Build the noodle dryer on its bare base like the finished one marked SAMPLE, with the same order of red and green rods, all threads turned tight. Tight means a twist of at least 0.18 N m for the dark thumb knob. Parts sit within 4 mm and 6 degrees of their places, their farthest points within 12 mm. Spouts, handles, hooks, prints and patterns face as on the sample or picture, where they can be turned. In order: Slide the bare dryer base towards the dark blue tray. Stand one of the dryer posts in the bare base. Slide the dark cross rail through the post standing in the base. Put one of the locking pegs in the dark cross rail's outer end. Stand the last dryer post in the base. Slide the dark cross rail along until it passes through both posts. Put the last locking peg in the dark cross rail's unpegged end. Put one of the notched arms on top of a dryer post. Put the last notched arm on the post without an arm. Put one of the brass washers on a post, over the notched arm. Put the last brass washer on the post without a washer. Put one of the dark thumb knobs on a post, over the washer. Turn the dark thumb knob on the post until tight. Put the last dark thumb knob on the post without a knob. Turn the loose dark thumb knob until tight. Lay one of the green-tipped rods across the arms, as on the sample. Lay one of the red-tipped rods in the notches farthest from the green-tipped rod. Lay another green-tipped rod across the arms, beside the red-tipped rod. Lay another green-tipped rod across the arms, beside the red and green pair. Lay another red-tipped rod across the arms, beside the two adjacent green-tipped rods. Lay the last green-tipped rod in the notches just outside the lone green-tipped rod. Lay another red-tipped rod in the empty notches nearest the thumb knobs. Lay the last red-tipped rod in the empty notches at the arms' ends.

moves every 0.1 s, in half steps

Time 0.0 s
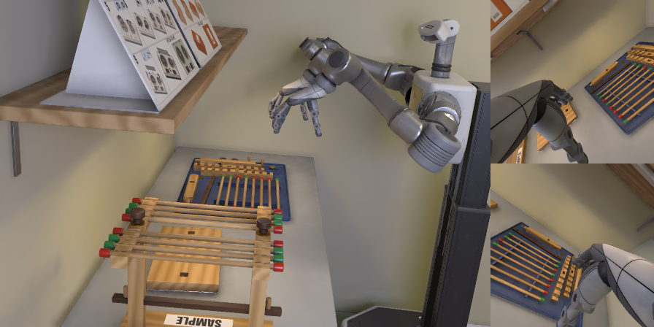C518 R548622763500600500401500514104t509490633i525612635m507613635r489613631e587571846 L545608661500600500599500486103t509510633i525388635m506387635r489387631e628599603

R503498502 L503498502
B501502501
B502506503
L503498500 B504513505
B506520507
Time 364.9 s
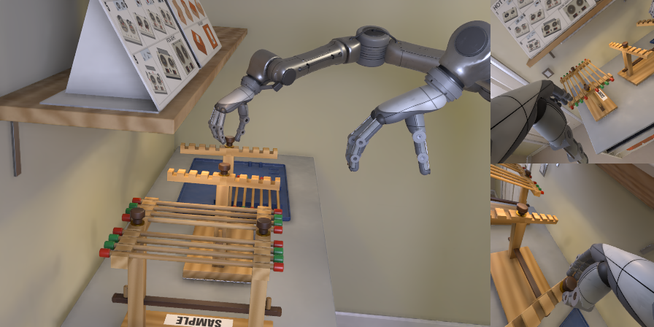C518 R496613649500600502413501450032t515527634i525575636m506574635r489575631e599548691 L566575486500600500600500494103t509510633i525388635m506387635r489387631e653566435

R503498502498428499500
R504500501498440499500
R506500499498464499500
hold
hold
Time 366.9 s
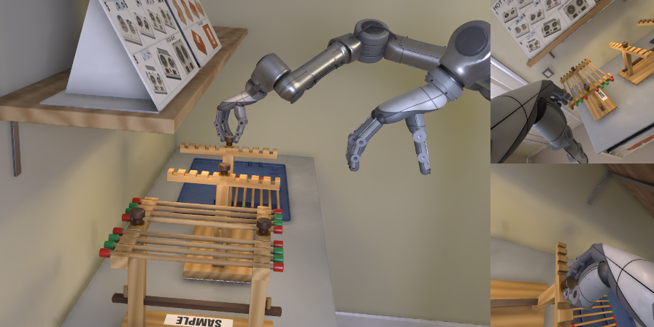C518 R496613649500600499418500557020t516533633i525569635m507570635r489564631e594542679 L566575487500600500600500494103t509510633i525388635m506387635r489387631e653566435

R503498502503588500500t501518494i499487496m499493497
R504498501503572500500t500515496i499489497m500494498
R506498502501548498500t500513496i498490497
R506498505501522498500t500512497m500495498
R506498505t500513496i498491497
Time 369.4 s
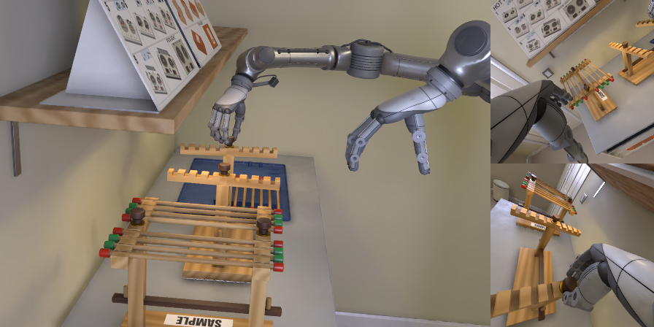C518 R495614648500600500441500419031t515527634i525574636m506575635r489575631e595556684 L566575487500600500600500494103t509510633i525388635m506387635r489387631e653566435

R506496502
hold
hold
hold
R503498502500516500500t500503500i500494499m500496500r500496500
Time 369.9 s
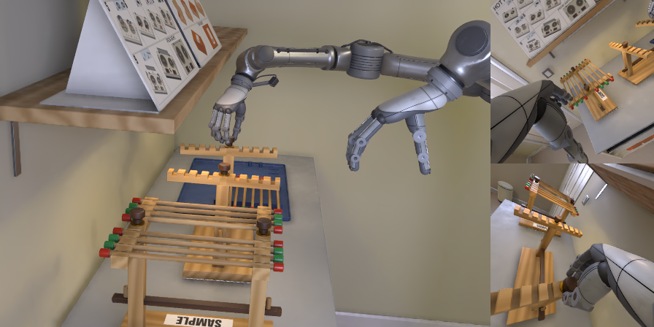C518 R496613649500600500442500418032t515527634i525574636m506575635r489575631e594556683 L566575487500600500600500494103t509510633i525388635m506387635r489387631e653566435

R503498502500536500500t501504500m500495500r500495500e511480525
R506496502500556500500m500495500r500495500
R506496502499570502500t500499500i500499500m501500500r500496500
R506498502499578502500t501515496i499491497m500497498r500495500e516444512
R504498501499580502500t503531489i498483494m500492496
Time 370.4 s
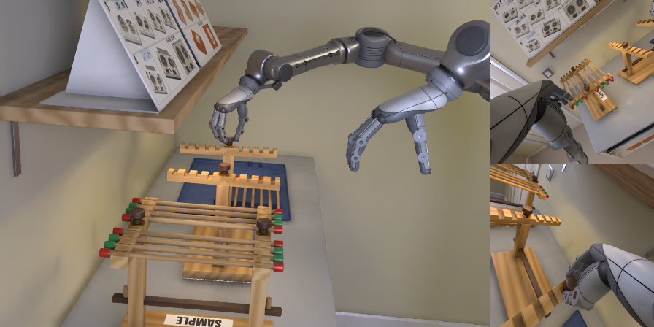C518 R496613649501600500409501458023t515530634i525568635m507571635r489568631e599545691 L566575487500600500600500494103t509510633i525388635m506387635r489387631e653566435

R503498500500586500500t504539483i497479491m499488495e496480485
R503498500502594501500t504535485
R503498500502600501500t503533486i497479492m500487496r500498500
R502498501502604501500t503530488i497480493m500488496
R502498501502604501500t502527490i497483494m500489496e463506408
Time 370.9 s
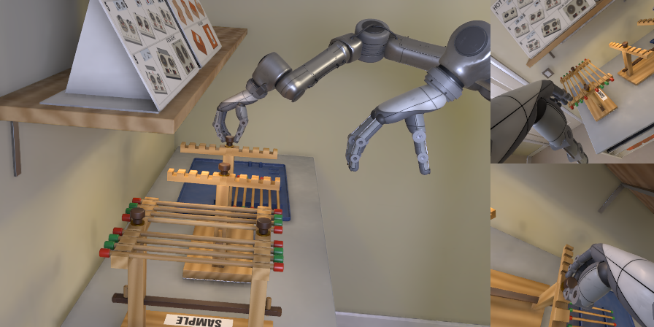C518 R496613649501600499408501540020t516533633i526567635m507570635r489564631e596542683 L566575487500600500600500494103t509510633i525388635m506387635r489387631e653566435

R503498502502600501500t501522492i497486495m500491496
R504498501503588500500t501518494i498488496m500493497
R504498501501570498500t500515496i498490497m500493498
R506498502501548498500t500513497i498491498
Rt500512497m500494498
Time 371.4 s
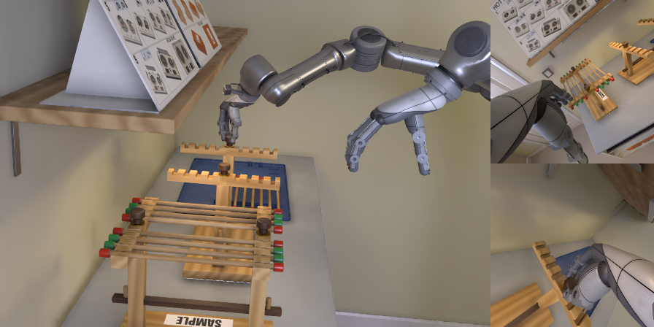C518 R495613648500600500456500590021t516532634i525568635m507570635r489564631e589546663 L566575486500600500600500494103t509510633i525388635m506387635r489387631e653566435

Rt500512497i498492498
R505500504500502500500t500511497i499493498m500495498
Rt500510497i499494498m500496498
Rt500510497
R503500502500496500500t500505499i499497499m500498499
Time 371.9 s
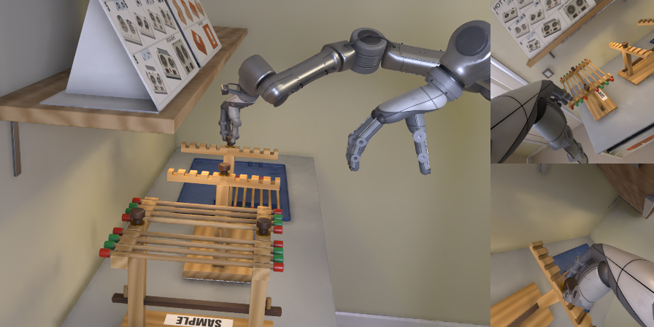C518 R496613648500600500459500591022t515531634i525567635m507570635r489564631e589547661 L566575486500600500600500494103t509510633i525388635m506387635r489387631e653566435

R503500502500488500500t500501500i499500500m500500501
R505500504500464500500t500499500i500501500m500501500r500501500e508486533
R505500504500430500500m500501500
R505500506500406500500t500499500i500501500m500501500r500502500
R505500506500394500500t500499500i500501500m500502500r500502500e533492594
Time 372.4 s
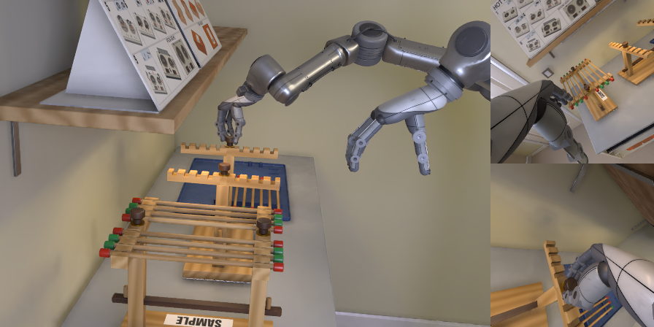C518 R495613648500600501423500564025t515529634i525569636m507572635r489565631e593543675 L566575486500600500600500494103t509510633i525388635m506387635r489387631e653566435

R505498504497390500500t499496500i500504500m500504500r500504500e531496580
R504498501497392500500i500504500m500503500
R503498502497398500500t500498500
R503496502497408500500r500502500
R500494503497416500500t500501500i500501500r500505500
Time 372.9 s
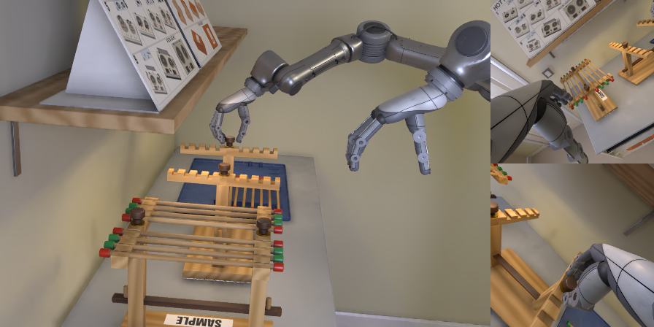C518 R496614649501600501401501485033t514526634i525574636m507575636r489569631e600544691 L566575487500600500600500494103t509510633i525388635m506387635r489387631e653566435

R502498501497418500500r500506500
R502498501499420502500
R503498502499428502500
R505498504498440499500
R506500502498464499500
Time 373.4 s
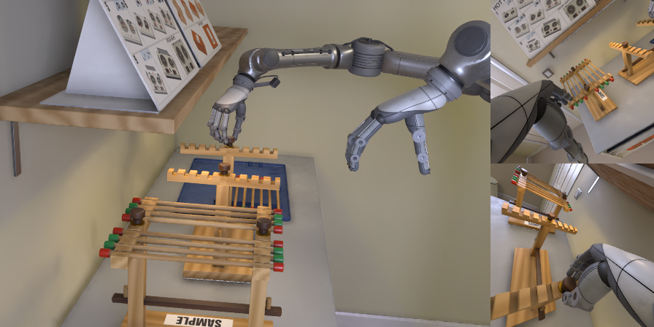C518 R495613649500600500437500422032t515527634i525575636m507575636r489575631e595556685 L566575487500600500600500494103t509510633i525388635m506387635r489387631e653566435

hold
hold
hold
hold
hold
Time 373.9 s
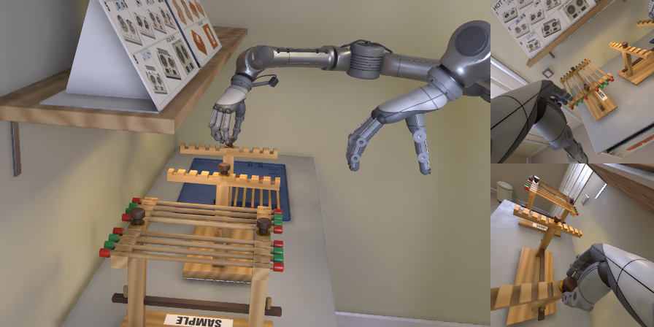C518 R496613649500600500442500419032t515527634i525575636m507575636r489575631e594557683 L566575487500600500600500494103t509510633i525388635m506387635r489387631e653566435

R504498501500516500500t501503500i500496500m500496500r500496500
R506498502502534501500t501505500i500494500m500494500r500495500e512478528
R506496505502554501500i500494500r500495500
R506496502499570502500t501504501i500498500m500497500r500497500
R506498499499578502500t501512497i499492498m500497499r500495500
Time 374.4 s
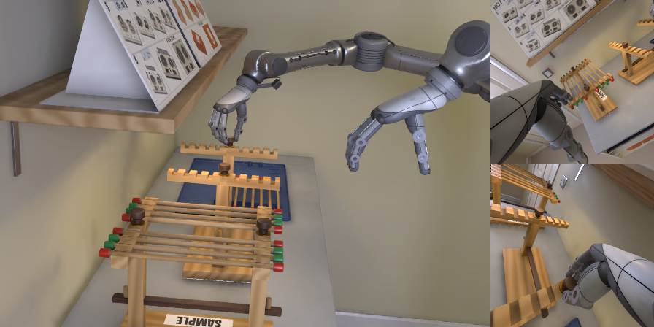C518 R496613649501600501417501445024t515530635i525570636m507570636r489569631e599549691 L566575487500600500600500494103t509510633i525388635m506387635r489387631e653566435

R506498499499580502500t502525491i498485495m499493497r500495500
R503498500499586502500t502525490i498484494m499492496e495482486
R502498501500594500500t502520493i498485495m500492497
R502498501502602501500t501517495i498486496m500493498r500497500
R502496501502604501500t501518495
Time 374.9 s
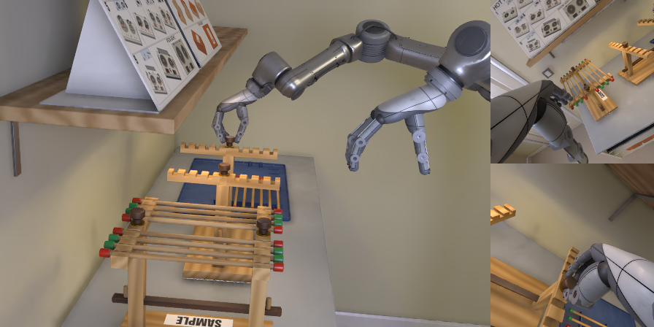C518 R496614649501600500403501522021t516532634i526569636m506569635r489564631e598542687 L566575487500600500600500494103t509510633i525388635m506387635r489387631e653566435

R503496500502604501500t501517495i498487496m500494498e462508410
R503498502502600501500t501515496i498489497m500495498
R504498501503588500500t501513497i498491498m500496499
R504496501503572500500t500511498i498492498m500497499
R504498501501548498500t500509498i498493498e479522420
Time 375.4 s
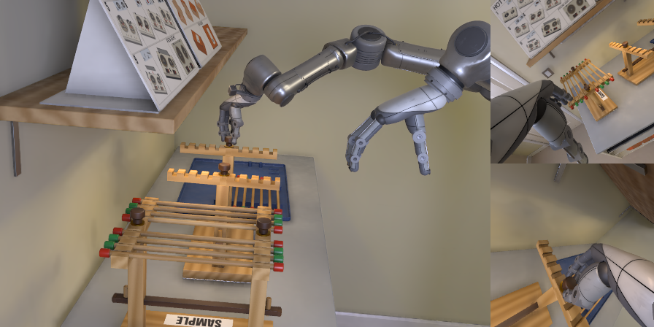C518 R496613649499600500450500587022t515531634i525569636m507569636r489562631e590546666 L566575486500600500600500494103t509510633i525388635m506387635r489387631e653566435

R505498504501522498500t500507498i499494498m500497499
Rt500506498i499495498m500498499
Rt500505499i499496499
Rt500506499i499495499
Rt500511497i499493498
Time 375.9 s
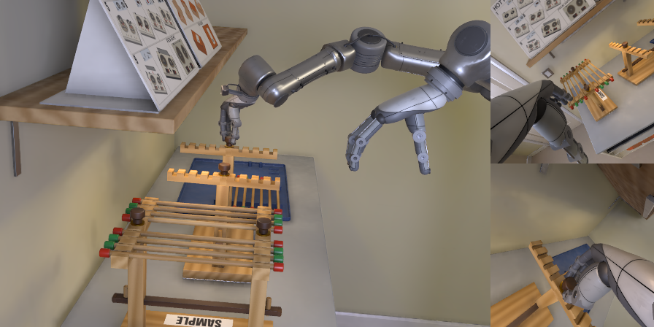C518 R496613649500600500458500591023t515530634i525569636m507568635r489562631e589546661 L566575487500600500600500494103t509510633i525388635m506387635r489387631e653566435

Rt500510498i499494498
R504498501500494500500t500503500i500498500m500499500
R506498502500480500500t500499500i500501500m500501500
R505498504500448500500t500498500r500501500
R504498505499416502500i500501500m500501500r500502500
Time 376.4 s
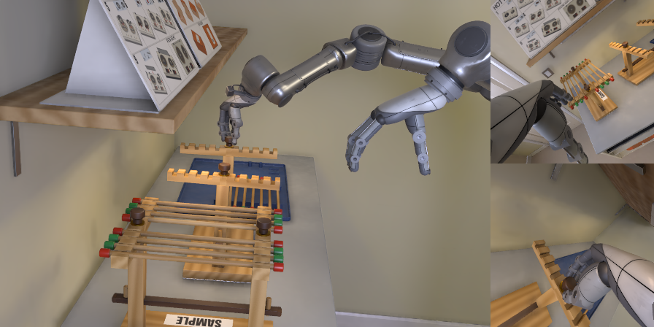C518 R496613648500600501443499582025t515529634i525571636m506569636r489562631e591544668 L566575486500600500600500494103t509510633i525388635m506387635r489387631e653566435

R504498505497398500500t500498500i500501500m500501500r500502500e534488599
R505498504497392500500t500497500i500503500m500503500r500504500
R504498501497392500500t499496500i500504500m500504500r500504500e531502572
R503498500497394500500t500498500
R502496501497402500500
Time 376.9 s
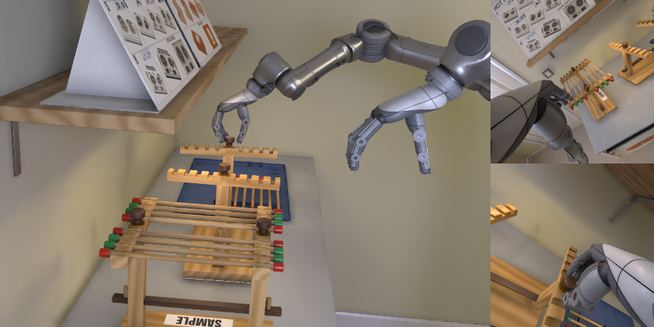C518 R496614649501600501400501502033t514525634i525575636m507573636r489567631e599542689 L566575487500600500600500494103t509510633i525388635m506387635r489387631e653566435

R502496501499412502500t500501500m500501500r500504500
R503498502499418502500r500507500
R502498504497420500500t500501500i500500499r500507500
R502498504498424499500t500501500i500499499
R504498501498432499500
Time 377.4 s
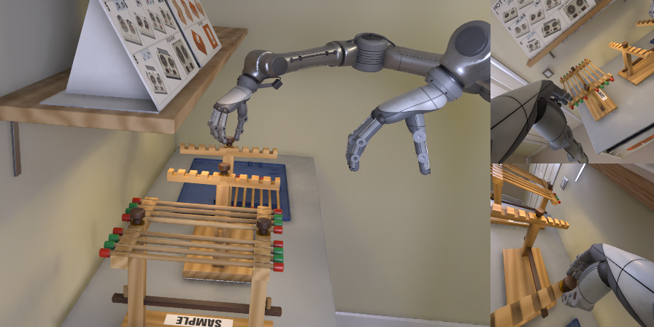C518 R496613649500600501426501433032t515526634i525575635m507574636r489575631e598552689 L566575487500600500600500494103t509510633i525388635m506387635r489387631e653566435

R506498499498452499500
R506500499498478499500
R504498501500494500500
R506498502
hold
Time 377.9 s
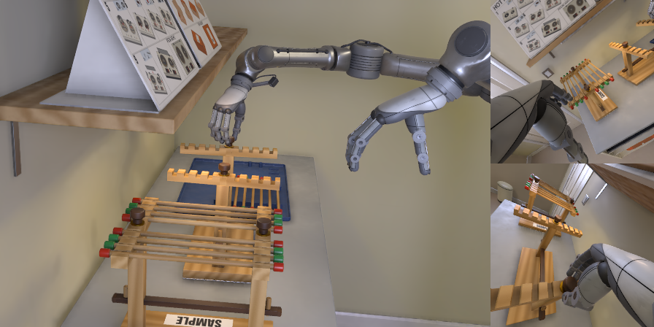C518 R496613649500600500442500419032t515526634i525574635m507574636r489575631e595556684 L566575486500600500600500494103t509510633i525388635m506387635r489387631e653566435

R505498504500510500500t501505500i500497500m500496500r500496500
R503498502500524500500t501506500i500495500m500494500r500495500e508486516
R505498504500544500500t501506500r500495500
R506496502499562502500t500506498i499497499m500498499r500495500
R506498502499574502500t502520493i498491497m500495497r500496500e517446517
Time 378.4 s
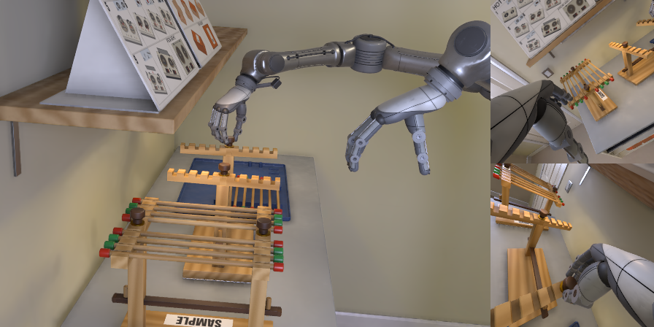C518 R496613649501600500421501439024t515531635i525571635m507570636r489569631e598551691 L566575486500600500600500494103t509510633i525388635m506387635r489387631e654566435

R504498501499580502500t503531488i498484495m500491496
R504498501502584501500t503527490i498485495e503466490
R504496498502590501500t503528489i498483494m499490496r500498500e492498484
R502498501499598502500t502527490
R502498501499604502500t502525491i498484495e471502439
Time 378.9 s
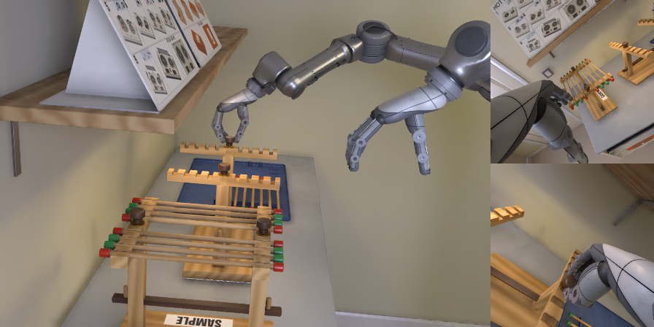C518 R496614649500600499401500513020t516534634i525571635m506570635r489565631e599543689 L566575486500600500600500494103t509510633i525388635m506387635r489387631e653566435

R503496502502604501500t502523492i498485496m500491497
R503496500503600500500t501521492i498487496m500492497
R502496501503596500500t501520493e462520393
R504498501501580498500t501518494i498488496m500493497
R506496502501560498500t500517495i499489497m500493498
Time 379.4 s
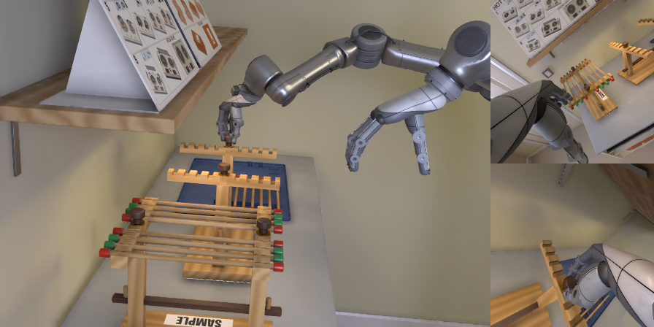C518 R496613648499600499445500584021t516533634i525571635m506570635r489565631e591545668 L566575486500600500600500494103t509510633i525388635m506387635r489387631e653566435

R506496505501534498500t500516495m500494498
Rt500517495
Rt500516495i498490497
R504498501t500515495i498491497
Rt500515496
